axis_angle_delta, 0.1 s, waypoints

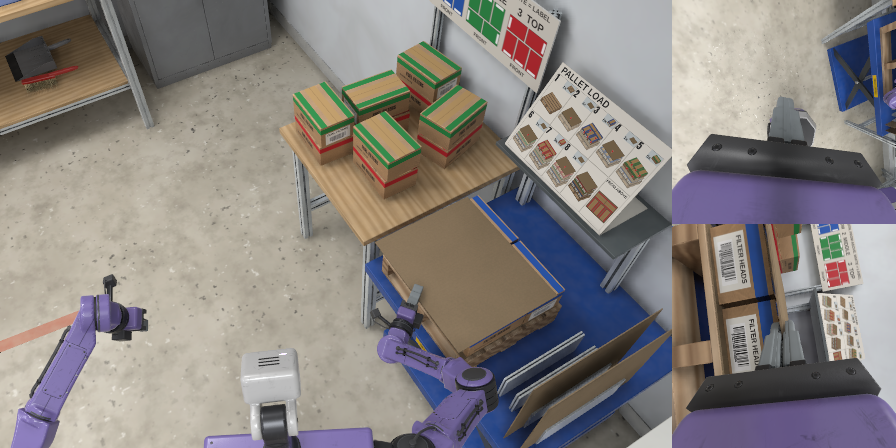R 661 -361 86, 89 -45 1, -1 0 100, 7. L 446 364 353, 34 -18 -92, -6 -98 17, 0. Base. Camera -283 -94 1705, 60 -2 -80, -5 -100 -2

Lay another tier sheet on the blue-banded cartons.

right position: 0.0 0.0 -0.5; gripper: 2.4
left position: 0.0 -0.1 0.1; rotation: 0.01 0.02 -1.00 0.2; gripper: 0.0
base: 0.0 0.0 0.0
